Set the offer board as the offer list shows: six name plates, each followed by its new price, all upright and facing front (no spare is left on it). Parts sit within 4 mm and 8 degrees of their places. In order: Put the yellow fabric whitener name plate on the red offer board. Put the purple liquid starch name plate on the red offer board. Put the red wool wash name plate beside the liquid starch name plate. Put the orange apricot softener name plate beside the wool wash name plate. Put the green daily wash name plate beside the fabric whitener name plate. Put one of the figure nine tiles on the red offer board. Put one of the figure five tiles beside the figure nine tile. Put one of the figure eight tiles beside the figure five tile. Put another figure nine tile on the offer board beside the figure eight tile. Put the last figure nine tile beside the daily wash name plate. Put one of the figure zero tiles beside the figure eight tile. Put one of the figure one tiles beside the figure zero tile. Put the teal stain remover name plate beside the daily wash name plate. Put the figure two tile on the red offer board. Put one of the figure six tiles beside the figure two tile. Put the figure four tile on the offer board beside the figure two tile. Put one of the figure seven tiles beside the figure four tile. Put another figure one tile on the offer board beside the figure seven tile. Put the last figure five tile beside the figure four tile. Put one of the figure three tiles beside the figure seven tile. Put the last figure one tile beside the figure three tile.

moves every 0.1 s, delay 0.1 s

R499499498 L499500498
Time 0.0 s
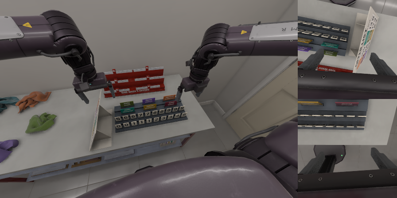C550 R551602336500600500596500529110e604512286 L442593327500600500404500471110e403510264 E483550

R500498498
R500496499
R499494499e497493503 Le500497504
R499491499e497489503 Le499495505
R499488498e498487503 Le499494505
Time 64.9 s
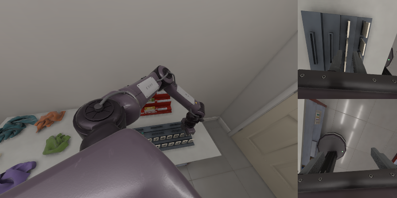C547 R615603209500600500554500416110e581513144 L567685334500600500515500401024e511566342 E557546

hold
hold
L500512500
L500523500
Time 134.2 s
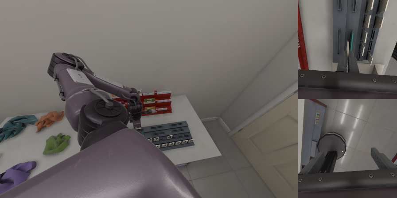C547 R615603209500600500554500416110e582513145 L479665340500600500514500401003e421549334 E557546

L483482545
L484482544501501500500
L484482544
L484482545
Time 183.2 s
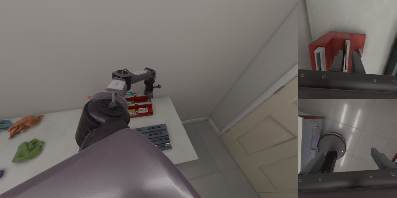C547 R615603209500600500554500416110e582513144 L501675409500600500514500401024e465575351 E557546

hold
L499494498
L499486498
L498478495
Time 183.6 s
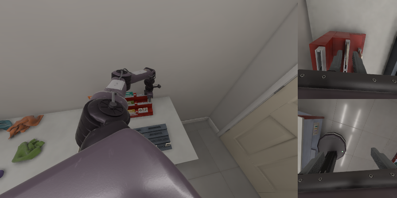C547 R615603209500600500554500416110e582513144 L501674409500600500514500401024e465575351 E557546

L497472488
L491477476
L485491461
L482502452
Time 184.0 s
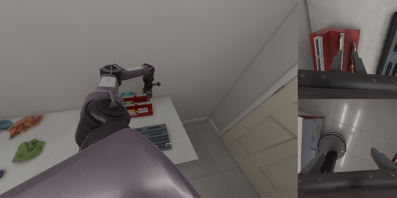C547 R615603209500600500554500416110e582513144 L498664401500600501514501401024e454569350 E557546

L482507449499499500500
L483510449
L483511450
L482511451
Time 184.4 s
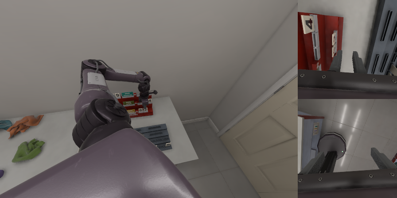C547 R615603209500600500554500416110e582513144 L490668380500600500515500401024e439560346 E557546

L482510451
L482510450
L482510451
L482510451500499500500e491491494
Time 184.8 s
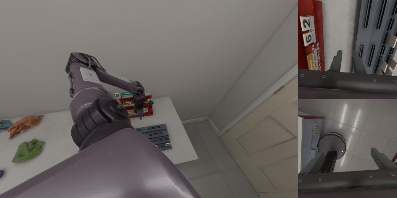C547 R615603209500600500554500416110e582513145 L482673358500600500515500401024e432552342 E557546

L482510451e492493494
L483510451
L481511451
L483510455
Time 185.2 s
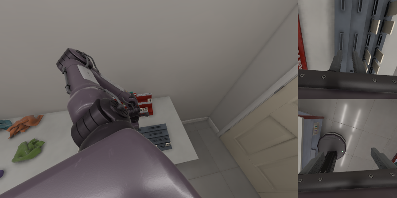C547 R615602209500600500554500416110e582513145 L475677337500600500516500401024e429548340 E557546

L485509460500499499500
L488509467
L491509476
L494508485
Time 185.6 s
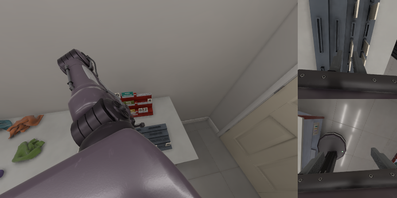C547 R615602209500600500554500416110e582513145 L469681322500600500517500401024e429548341 E557546

L496508492
L499506497
hold
hold
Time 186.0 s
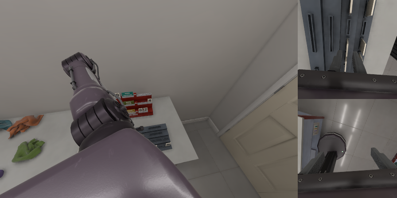C547 R615603209500600500554500416110e582513145 L467685318501600500517500401024e430551341 E557546

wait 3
L499500500
L499500501
hold
hold
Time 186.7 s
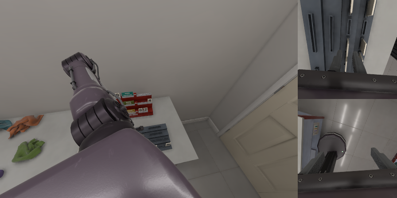C547 R615602209500600500554500416110e582513145 L467685318501600500517500401024e430551341 E557546

hold
L500512498
L500523498
L500523499
L500517500
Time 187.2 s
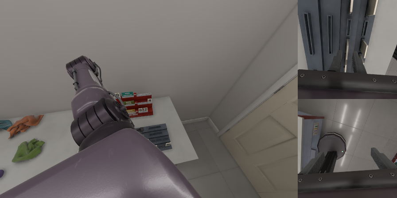C547 R615603209500600500554500416110e582513145 L467690318500600500517500401024e432556343 E557546

L500508499
hold
hold
L499500499500500500476
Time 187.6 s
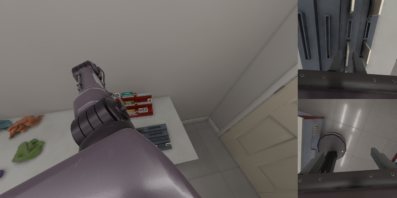C547 R615602209500600500554500416110e582513145 L468695318501600500517500401024e433560343 E557546

hold
hold
hold
hold
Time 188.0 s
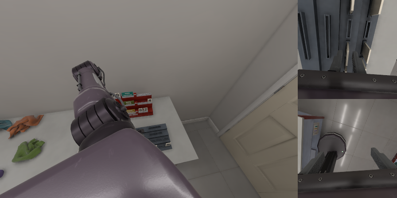C547 R615603209500600500554500416110e582513145 L467695318500600500517500401016e433561343 E557546

hold
L499495499
L499487499
L501478504
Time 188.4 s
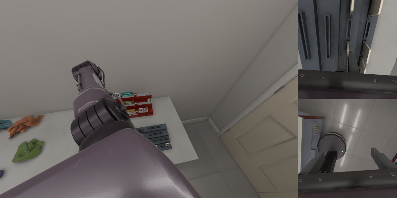C547 R615603209500600500554500416110e582513145 L467695318500600500517500401003e433560343 E557546

L503472511
L505472523
L509477537
L511481546500501500500
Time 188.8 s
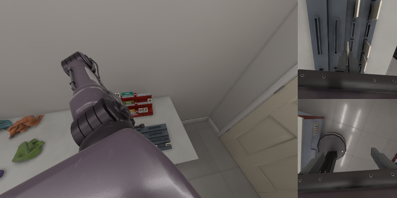C547 R615603209500600500554500416110e582513145 L469683324501600500517500401003e430550341 E557546

L511483548
L511482548
L511482547
L511482546
